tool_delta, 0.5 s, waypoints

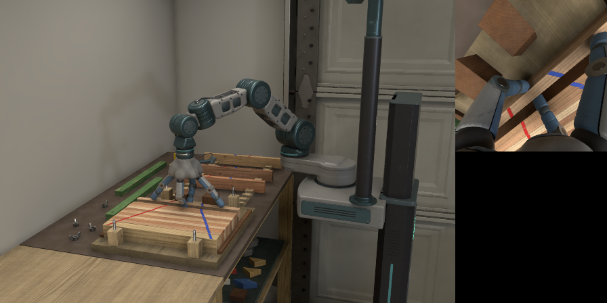R -142 609 1524, 0 100 -1, -32 -1 -95, 15, tips 0 -18 157, 118 0 143, 0 16 157, -119 0 142. Base. Camera 679, 0 27 96, 100 1 0

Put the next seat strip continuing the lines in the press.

R499501489501500500504t500498500i500500500m500503500r500500500 B500500500
